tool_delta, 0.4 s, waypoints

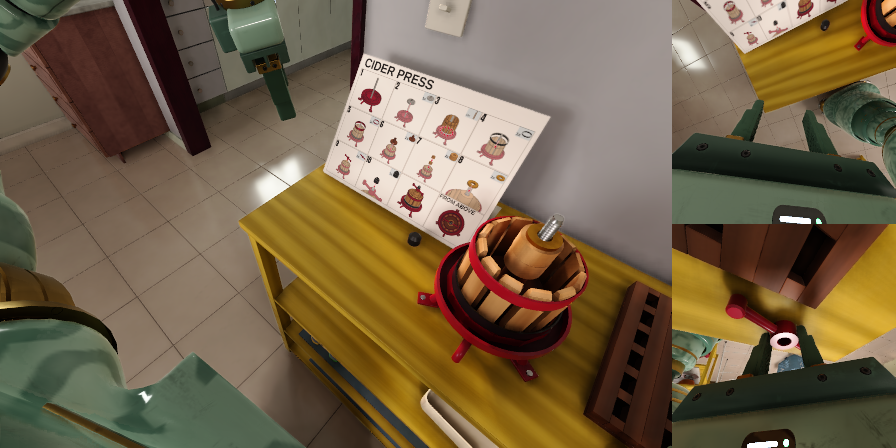R 404 512 -24, -3 93 -37, 100 1 -5, 36. L -71 201 407, 14 97 21, 22 17 -96, 56. Base. Camera 1331, 0 75 66, 100 0 0

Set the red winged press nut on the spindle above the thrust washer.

R486498460500500500464 L500500499 B500500501
